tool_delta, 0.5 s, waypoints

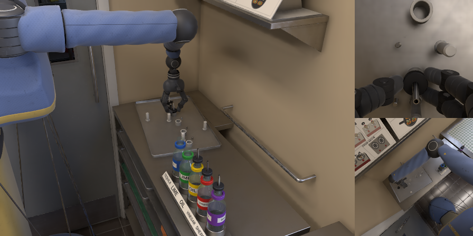R -21 876 1606, 0 100 0, -97 0 -26, 24, tips 0 -24 176, 15 23 178, -15 22 177. Base. Camera 919, 0 50 86, 100 0 0

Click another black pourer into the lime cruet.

R561510438500500499485t500519492i500483493m500485495 B500500500
